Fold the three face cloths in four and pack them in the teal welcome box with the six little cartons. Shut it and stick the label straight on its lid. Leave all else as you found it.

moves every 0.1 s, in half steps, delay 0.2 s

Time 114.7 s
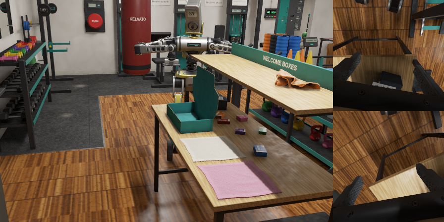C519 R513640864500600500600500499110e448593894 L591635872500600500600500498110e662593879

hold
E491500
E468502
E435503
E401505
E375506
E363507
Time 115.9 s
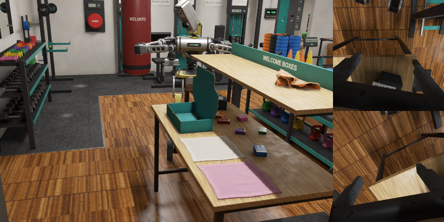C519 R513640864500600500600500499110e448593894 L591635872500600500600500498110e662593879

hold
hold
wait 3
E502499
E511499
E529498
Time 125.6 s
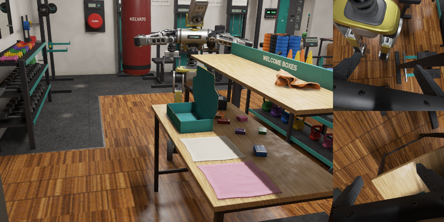C519 R513623864500600500600500499110e448576894 L591609903500582557600501499110e661580880

hold
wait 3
B499500500
B492500500
B480500500
B465500500
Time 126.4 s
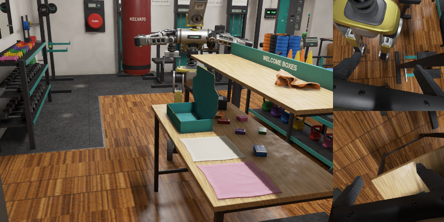C519 R513623864500600500600500499110e448576894 L591609903500582557600501499110e661580880

B452500500
B443500500
B439500500
B440500500
B444500500
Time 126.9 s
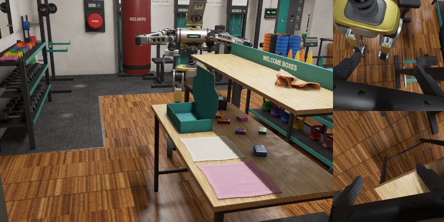C519 R514623883500600500600500499110e449576914 L592609923500582558600501499110e661580899

B452500500
B463500500
B477500500
B491500499
B500500495
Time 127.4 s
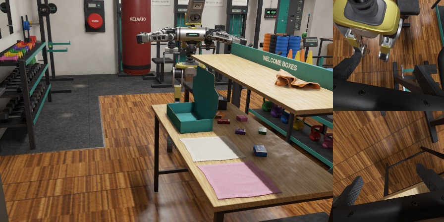C519 R514623912500600500600500499110e449576942 L592609951500582557600501499110e662580927

B502500486
B501500476
B500500466
R498500502 B499500458
B499500450
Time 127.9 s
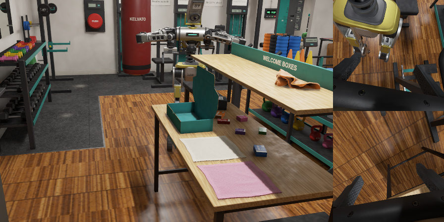C519 R511623915500600500600500495110e447576948 L590609952503582557600501495110e659580925

B499500442
B500500436
L498500500 B500500430
B500500425
B500500422
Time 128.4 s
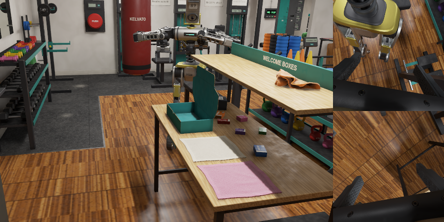C519 R495623927500600500597500476110e439576972 L580609948514582556597501476110e642580908

R498500502 B500500420
B500500418
B500500417
B500500418
B500500421
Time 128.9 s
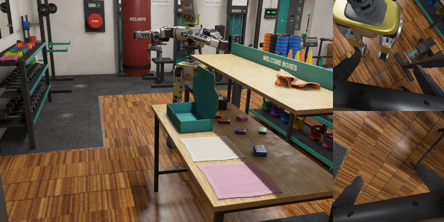C519 R476624950500600500586500449110e435576999 L563609945529582550586500449110e612580889

B500500424
B500500429
B500500434
B500500440
R502500499 B500500447
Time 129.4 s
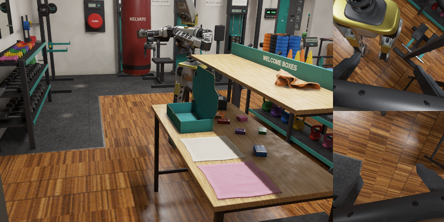C519 R465624977500600500567500426110e443576999 L547609947542582539567500426110e577580880

B500500455
B500500464
L501500499 B500500473
R500500497 B500500482
B500500492
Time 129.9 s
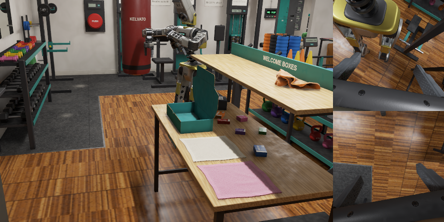C519 R462624996500600500552500415110e453576999 L537609951549582530552500415110e554580879

B505500498
B514500501
B526500500
B538500500
B549500500
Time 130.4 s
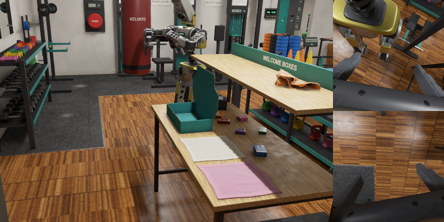C519 R460623998500600500550500413110e453576999 L534609951549582529550501413110e549580878

B556500500
B562500500
B565500500
B567500500
B565500500
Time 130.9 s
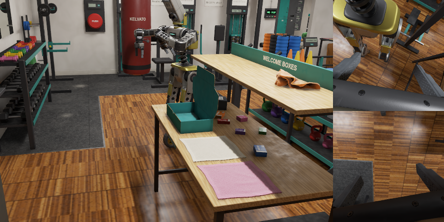C519 R434623983500600500550500413110e424576999 L508609936550582529550501413110e520580862

B562500500
B556500500
B548500500
B538500500
B528500500
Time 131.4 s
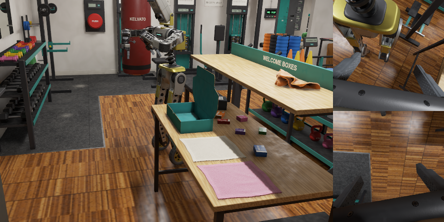C519 R408624968500600500550500413110e401576999 L481609921550582529550501413110e496580848

B516500500
hold
hold
hold
hold
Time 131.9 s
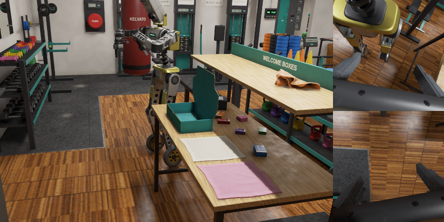C519 R396624961500600500550500413110e389576999 L470609914550582529550501413110e485580842

hold
hold
hold
B502500500
B509500500
B520500500
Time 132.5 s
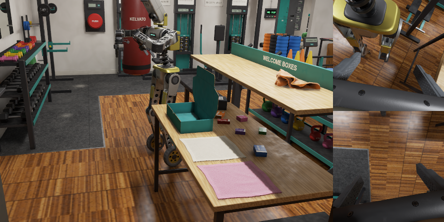C519 R397624962500600500550500413110e390576999 L470609914550582529550501413110e485580842

B532500500
B543500500
B552500500
B559500500
B564500500
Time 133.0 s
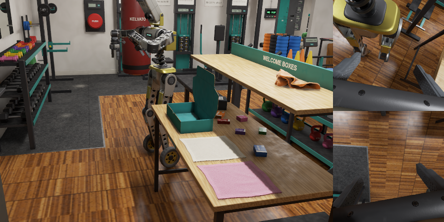C519 R386623955500600500550500413110e379576999 L460609908549582529550501413110e475580836

B567500500
B566500500
B563500500
B559500501
B553500501
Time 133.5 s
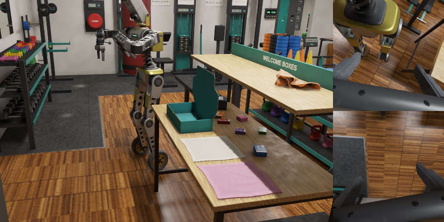C519 R356624938500600500550500413110e349576999 L430609891550582529550501413110e445580819

B544500500
B533500500
B522500500
B510500500
B504500503
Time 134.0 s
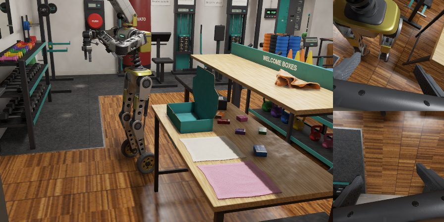C519 R333624925500600500550500413110e327576997 L407609878550582529550500413110e422580806

B506500509
B513500518
B521501526
B528501534
R500500497 B534501541
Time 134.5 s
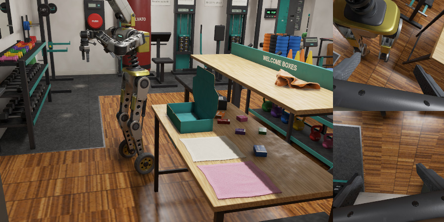C519 R330623920500600500552500415110e320576991 L405609875549582530552500415110e421580803

B539501548
B544502555
B548503561
R500500497 L502500499 B552503566
B556504571
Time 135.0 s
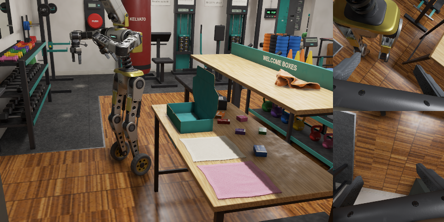C519 R316624893500600500565500424110e296577962 L398609861543582538565500424110e426580792

B559504575
B562505578
B564505581
B565505583
B566505584
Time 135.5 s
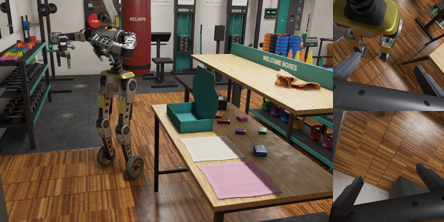C519 R306624845500600500583500444110e268577906 L392609835532582548583500444110e438580777

B567505585
B566505584
B565505582
B563505580
B561505578
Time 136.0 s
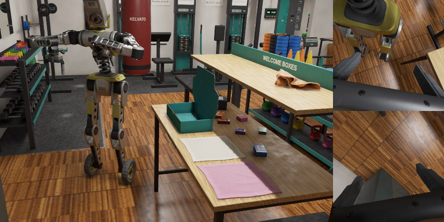C519 R310624787500600500596500472110e255577834 L395609805515582555596500472110e456580764

B558504574
B554503569
B550503564
B546503559
B542502552
